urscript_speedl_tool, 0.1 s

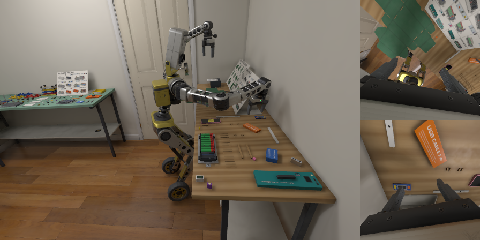R 454 525 1046, -5 97 23, -98 -1 -18, 84. L 209 204 1472, 0 100 0, 44 0 -90, 110. Base. Camera 612, -4 46 89, 100 9 0

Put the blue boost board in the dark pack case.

speedl(in_tool([-0.123, -0.134, 0.096, 0.21, -0.12, 0.66]), a=5) # right
rq_move(61) # right
speedl(in_tool([0.000, 0.000, 0.000, 0.00, 0.00, 0.00]), a=5) # left
rq_move(0) # left
set_base([0.000, 0.000, 0.00])
